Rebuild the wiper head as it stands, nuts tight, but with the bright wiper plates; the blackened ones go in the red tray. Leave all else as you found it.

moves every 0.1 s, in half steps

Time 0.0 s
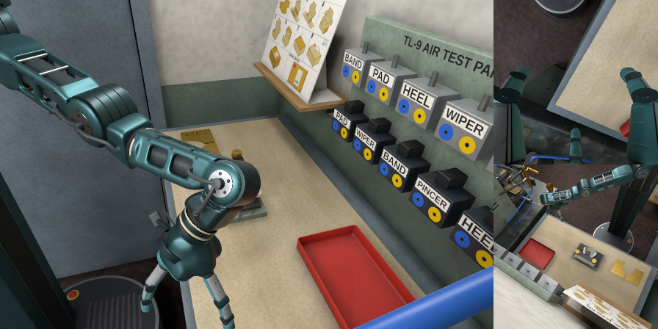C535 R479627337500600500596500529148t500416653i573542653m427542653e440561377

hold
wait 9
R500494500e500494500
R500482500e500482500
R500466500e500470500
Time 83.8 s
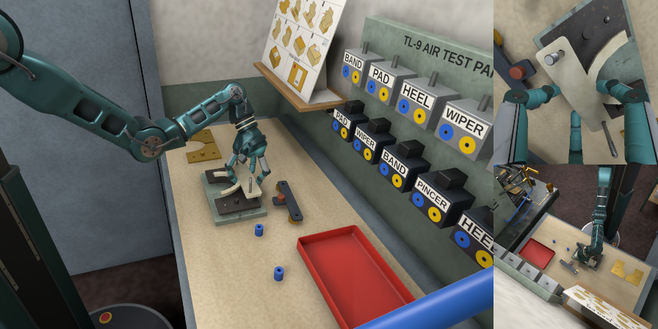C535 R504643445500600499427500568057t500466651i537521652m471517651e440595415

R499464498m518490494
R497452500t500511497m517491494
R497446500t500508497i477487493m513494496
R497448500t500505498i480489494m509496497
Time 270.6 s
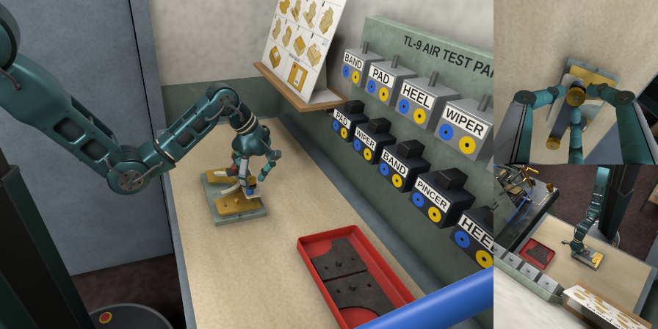C535 R504631427500600500401500485039t500473653i524514653m475514652e435605398

Rt500506500i495497500m504498501
Rt500506500i495497500
Rt500506500i495497500m504498500
Rt500501500i498499500m505497500
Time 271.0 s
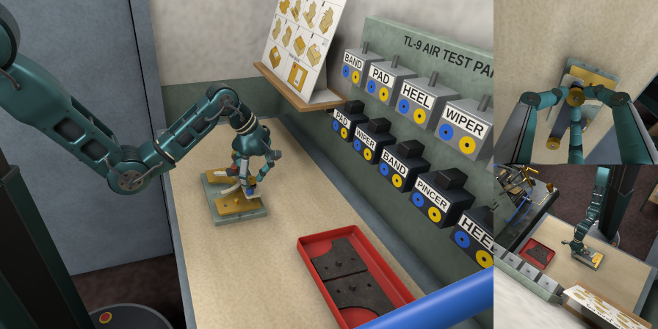C535 R504631427500600500401500485029t500478653i520511653m479512653e435605398

Rt500500499i500500499m505497499
Rm505497500
Rt500510496i488493495m510494495
Rt500526487i470482481m527484481
Rt500533481i462478471m536479471
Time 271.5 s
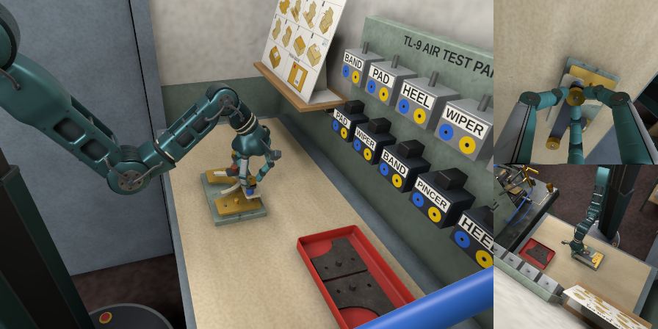C535 R504631427500600500401500485024t500479652i518511652m483510652e435605398

R500498500500516500500m535480472
R500498500500546500500i464479472
R500498500500568500500t500534478i461477466m539478466
R500498500500574500500t500537475i458475461m542476461
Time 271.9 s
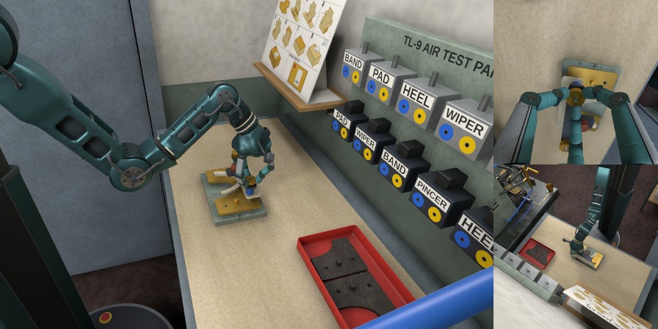C535 R504631427500600500401500514023t500480652i518510652m483510652e435604400

R500498500500574500500t500540471i455474455m544474455
R500498500500574500500t500541470
R502498499500564500500t500541470i456474456m543475456
R502498499500546500500
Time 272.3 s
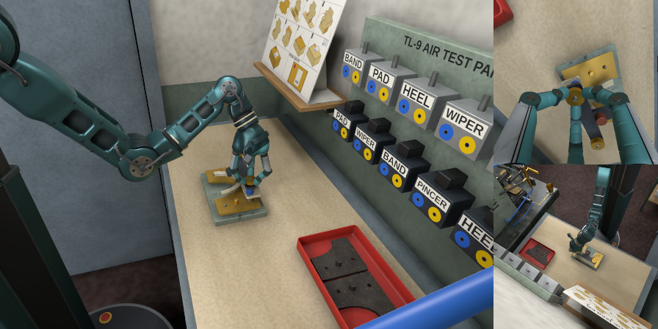C535 R504631427500600501421500561022t500479652i517510651m484509652e439600405

R499500498500496500500
hold
hold
hold
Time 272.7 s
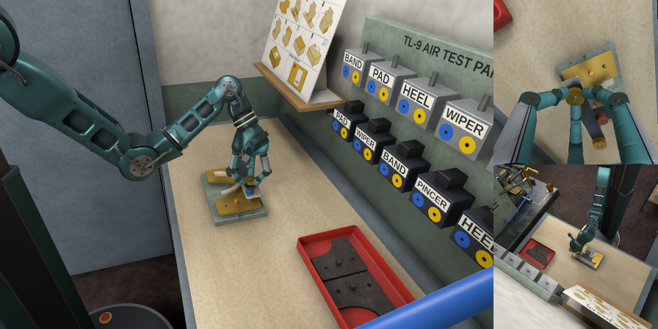C535 R504631427501600500420500560022t500479652i517510651m484509651e438601405

hold
R500500497501524502500
R500500497501544502500i457474457m542475457
R500500497500534500500i457474457m542475457
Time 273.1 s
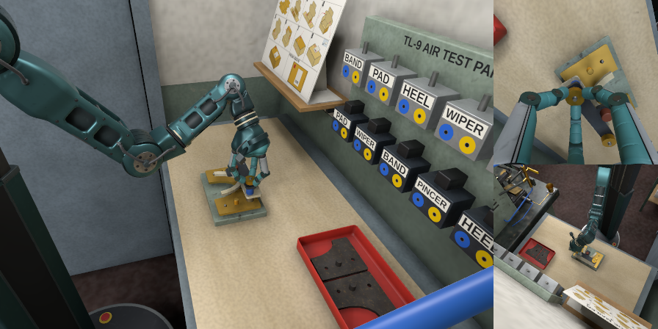C535 R504631427501600500432500574022t500479652i517510651m484509651e440599406

Ri457474457m542475457
Ri457473457m542475457
Ri457473457m542475457
R500500497501504502500i458473457m542475457
Ri458473457m542474456
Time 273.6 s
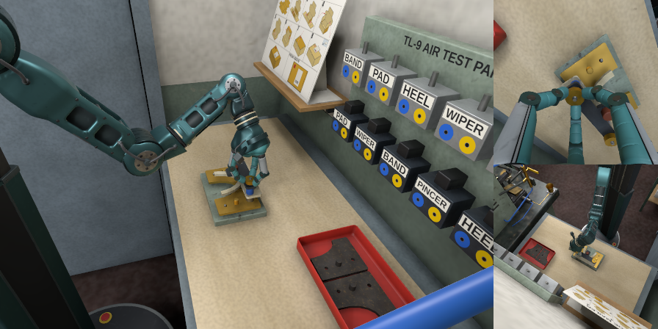C535 R504631427501600500434500575022t500479652i516509651m484509651e440599407

Rt500534479i465478471m534479470
R500498497t500512495i486491493m514491493
Rt500499500i500500501m500500501
R500496497t500499500i501500500m499500500
R500494497t500499499i501501499m499501499
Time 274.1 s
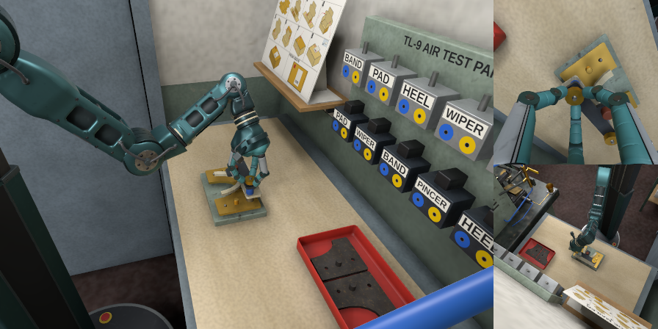C535 R504631427500600500435500576027t500476653i518510653m482510653e441598407

R500480497t500499499i501501499m499500499
R500466497t500495500i505503500m496503499
R499460498500498500500i506504500m493504499
R497462500500494500500m494503500
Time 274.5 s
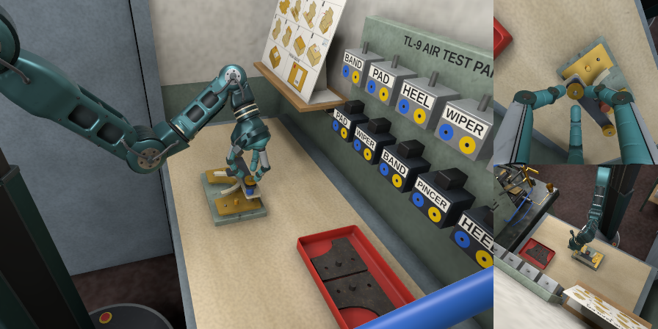C535 R504625427501600501435500576035t500472653i522513652m478513652e442597408

R494472500500488500500
R492484497500484500500i502501501
R488488495500478500500
R485488492500474500500
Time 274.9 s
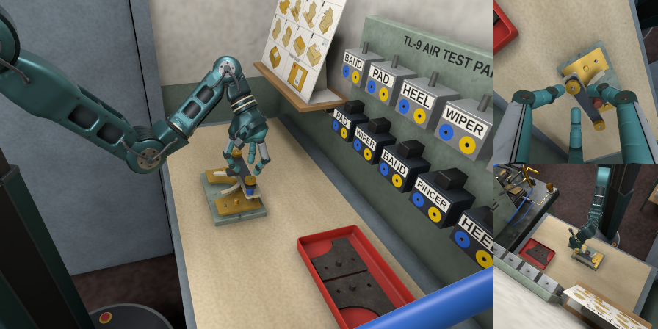C535 R502620426501600501426500567041t500471653i525515653m475514652e442598407

R482486492500470500500
R479484492498466501500
R481484493498464501500
R482484492500466500500
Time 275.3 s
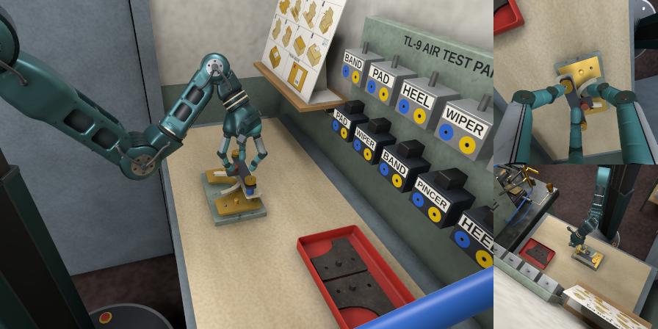C535 R498617424500600500412500547041t500471653i526515653m475514652e439600405

R482484492500466500500
R481484490501466502500
R481484490501466502500
R482484492500466500500
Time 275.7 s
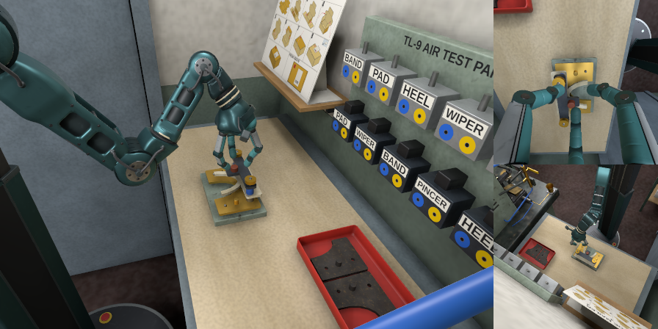C535 R494613422500600501403500522041t500471653i526515653m475514652e437602402

R483486493500468500500
R485488495500474500500
R488490495500480500500
R492494497500486500500
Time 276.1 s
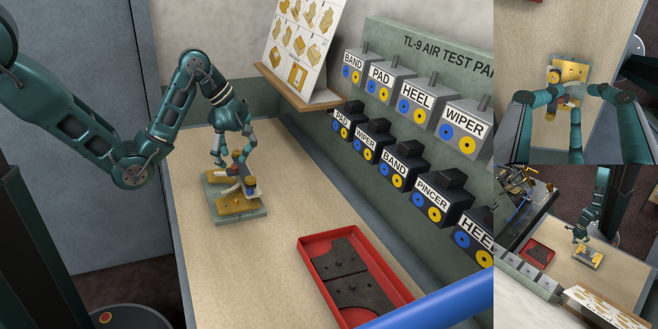C535 R490610421500600500400500502041t500471653i526515653m475514652e436603400

hold
R500498500
hold
R500500500
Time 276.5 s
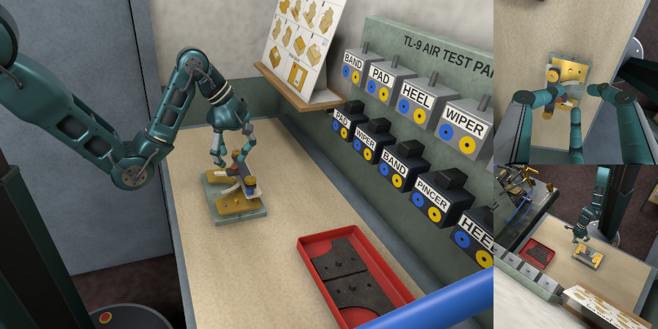C535 R490610421500600501400500499041t500471653i526515653m475514652e436603400

hold
hold
hold
hold
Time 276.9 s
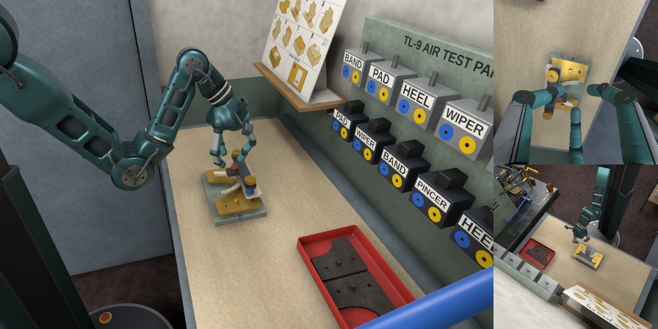C535 R490610421500600501400500499041t500471653i526515653m475514652e436603400

hold
hold
hold
hold
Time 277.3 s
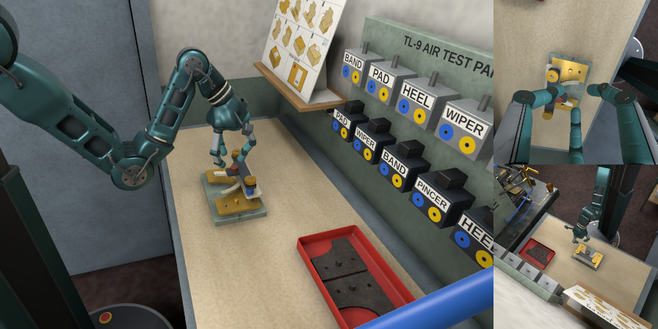C535 R490610421500600501400500500041t500471653i526515653m475514652e436603400

done
